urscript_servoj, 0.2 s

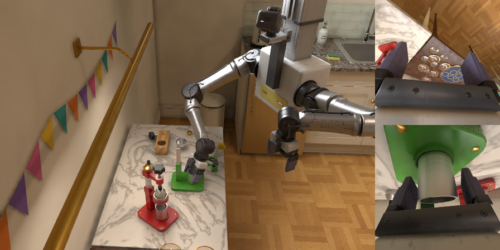R joints 65 17 -104 91 -142 67 -90, 519 -24 843, 42 1 -91, -1 100 0, 76. L joints -14 109 23 122 110 -87 38, 376 410 1227, 0 0 -100, 0 100 0, 94. Torso joints 426. Base. Camera 1107 1126 2057, -36 -74 -57, -90 44 0
servoj([1.1393, 0.3046, -1.8230, 1.5797, -2.4827, 1.1777, -1.5727]) # right
rq_move(50) # right
servoj([-0.2448, 1.8937, 0.4068, 2.1304, 1.9133, -1.5269, 0.6578]) # left
rq_move(0) # left
set_torso([0.426])
set_base([0.000, 0.000, 0.0000])

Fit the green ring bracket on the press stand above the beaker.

servoj([1.1519, 0.3153, -1.8195, 1.6108, -2.4758, 1.1963, -1.5671]) # right
